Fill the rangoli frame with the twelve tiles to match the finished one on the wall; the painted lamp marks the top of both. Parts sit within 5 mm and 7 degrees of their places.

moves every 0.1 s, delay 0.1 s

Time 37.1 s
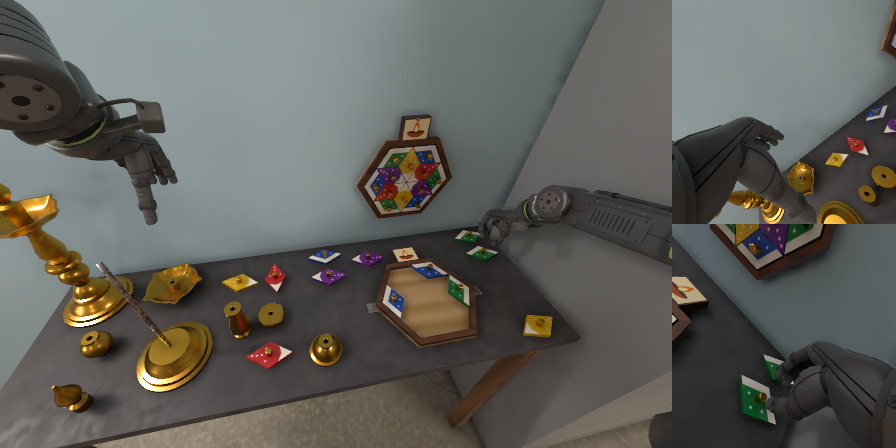C539 R600620382500600500469500595022t513522605i520557606m506557605r492534555l482533550e612553288 L438551331500600499523499403081t513510603i518411604m503410605r489410602l476412586e389508251

R498498497
hold
hold
R498505497499500500500t500502500i500498500m500498500
R498512497t500506498i499497499r500500499l501500499
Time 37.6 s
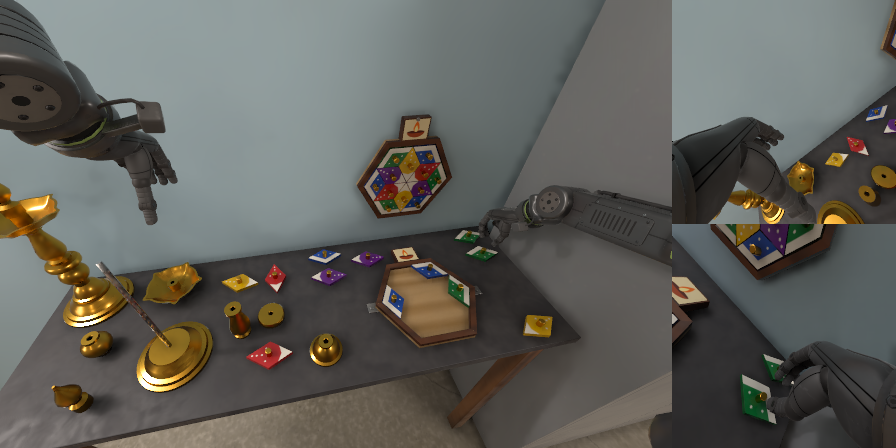C539 R600619381500600500469500595022t513522605i520557606m506557605r492534555l482533550e612553287 L438551331500600499523499403081t513510603i518411604m503410605r489410602l476412586e389508251

R499521496t500503500i500497500r499500500l501500500
R499525497t500502500i500499500
R499523496t500503500i500498500m500499500r500500499l500500499
R498518497i500496500m500495500r500500501l500500501
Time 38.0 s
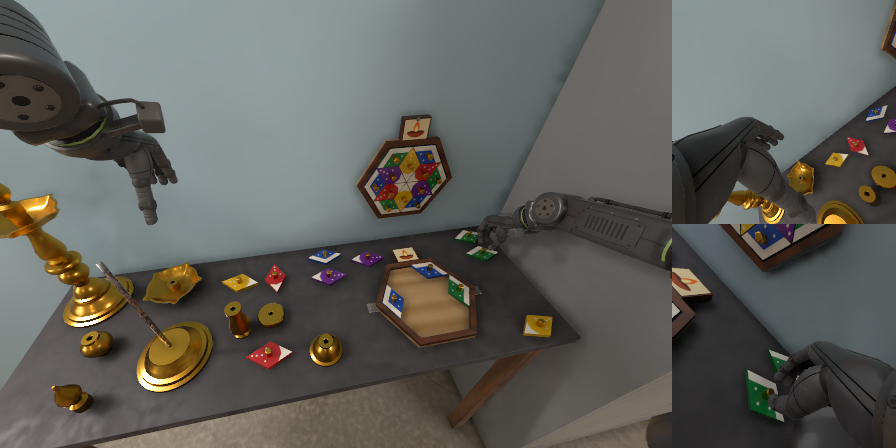C539 R600625381500600499469501595016t513525604i520554605m505555605r491534555l482533550e611554289 L438551331500600499523499403081t513510603i518411604m503410605r489410602l476412586e389508251

R498511497t500504500i500495500
Rt499503500i500495500m500495500r500500501l500500501
Rt499503500i500495500m500495500
Rt500499500i500495500m499500500
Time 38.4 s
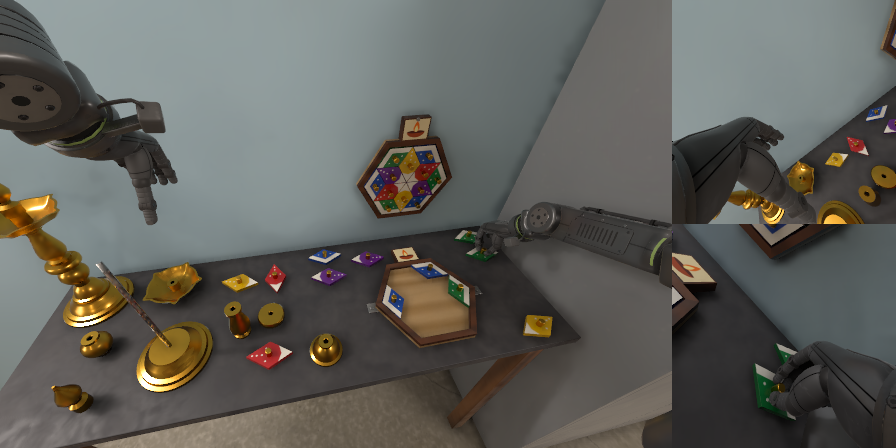C539 R600630381500600499469500595008t513529604i520549605m506550605r492534556l482533550e610556290 L438551331500600499523499403081t513510603i518411604m503410605r489410602l476412586e389508251

Rt500503499i499499499m500499499r500500499
Rt501505499i499499499m500499499r500500498l500500498
Rt501506498m500497499r500500497
Ri500498500l501500498
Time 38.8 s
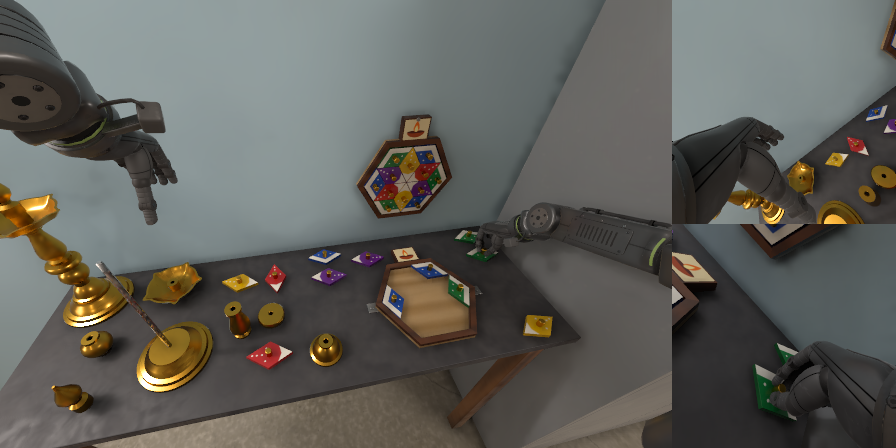C539 R600630381500600499469500595007t513529604i520548605m505549605r492534555l482533550e610556290 L438551331500600499523499403081t513510603i518411604m503410605r489410602l476412586e389508251

R498494498t500504499i500497499r500500498l501501498
R497486497r500501498
R490474495501497500500
R480463491501494500500
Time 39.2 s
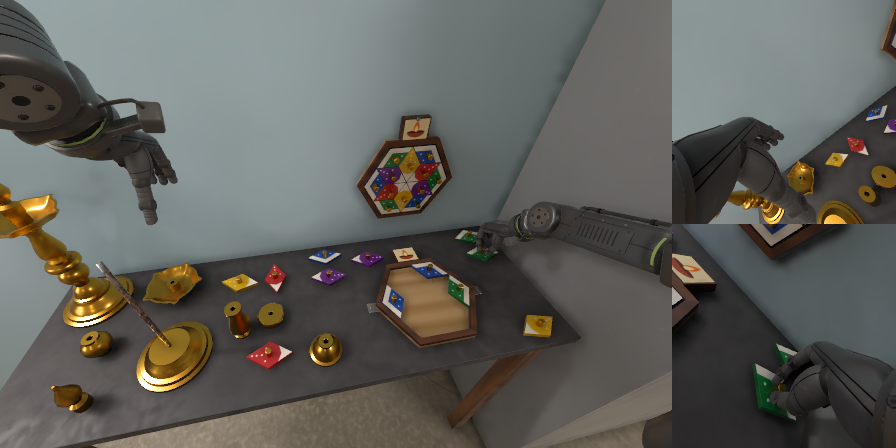C539 R600629381500600500469500595006t513530604i520547605m505549605r492534552l482533547e611556290 L438551331500600499523499403081t513510603i518411604m503410605r489410602l476412586e389508251

R462462486501488500500
R445471480500483500500
R429483475500478500500e499493502 Le505499507
R419492471500474500500e494494509
